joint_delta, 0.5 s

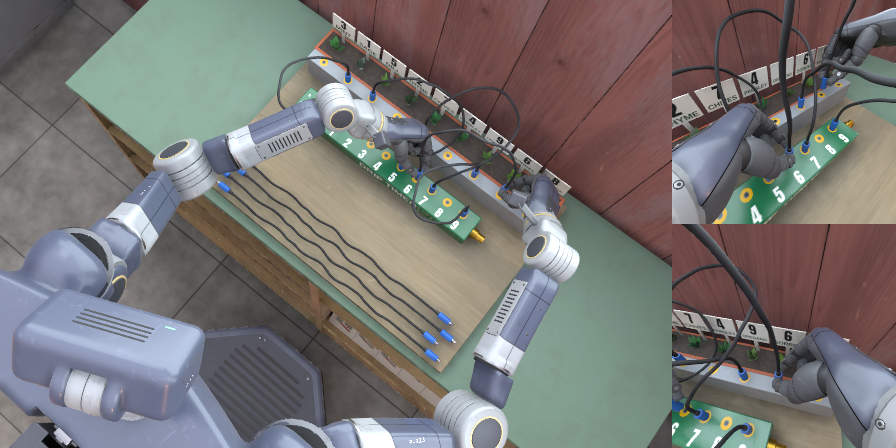R joints 35 71 -63 51 82 -53 18, 715 -200 126, 4 58 -81, 100 -7 0, 2, tips 15 35 125, 16 58 126, 6 45 63, -10 43 57, -22 42 51. L joints 12 61 -51 55 70 -57 15, 647 -37 97, -19 -54 -82, -94 33 0, 1, tips 14 -36 125, 16 -58 126, 6 -46 63, -10 -43 56, -22 -42 51. Torso joints 588. Base. Camera 170 -211 1363, 21 17 -96, 64 -77 1

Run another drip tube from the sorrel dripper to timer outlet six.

R501491485513469518506498t501509498i502492498m500500500r500500500l501499501 L485513487476482484510499t501490497i501510497m500500500r500500500l500500500
